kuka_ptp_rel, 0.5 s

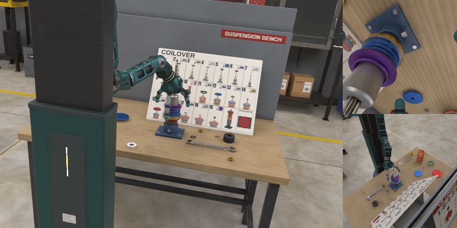R joints 29 -1 105 -17 -59 -142, 424 -200 159, 24 0 -97, -49 86 -12, 148, tips 0 -85 152, 73 42 153, -73 42 152. Torso joints 773. Base. Camera -967 -430 692, 92 15 -37, 19 -98 9

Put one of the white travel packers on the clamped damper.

PTP_REL {A1 -4.37, A2 -5.83, A3 5.71, A4 -2.88, A5 -11.45, A6 10.85}
GRIP(116.4)
SET_thumb({thumb_x 0.0, thumb_y 15.4, thumb_z 0.2})
SET_index({index_x -17.0, index_y -10.0, index_z -0.2})
SET_middle({middle_x 17.7, middle_y -10.3, middle_z 0.4})
